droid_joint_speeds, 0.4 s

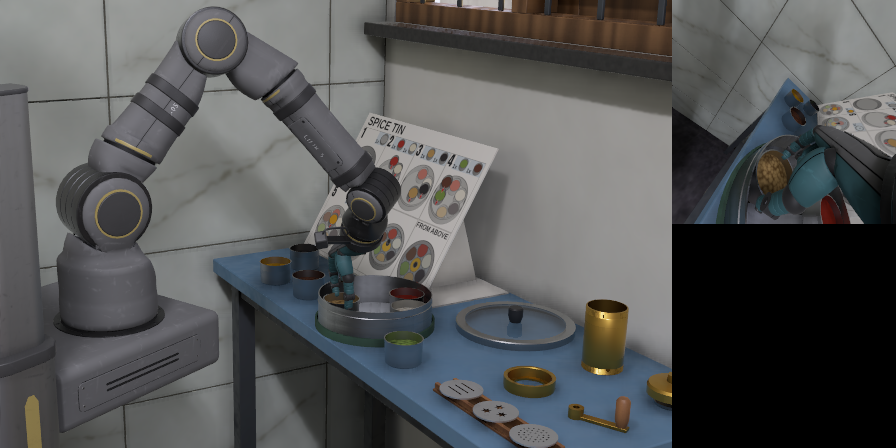R joints 20 30 -21 112 59 59 -132, 409 -143 857, 0 0 -100, 60 80 -1, 36, tips 13 6 105, 13 70 105, 5 38 53. Torso joints 530. Base. Camera -802 -1004 1384, 78 56 -27, 59 -81 1

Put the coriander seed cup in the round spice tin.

[0.02, 0.04, 0.02, -0.01, 0.02, -0.01, -0.03, 0.73, 0.002, -0.029, 0.002, 0.000, 0.027, 0.002, 0.000, 0.000, 0.000, 0.000, 0.000, 0.000, 0.000]
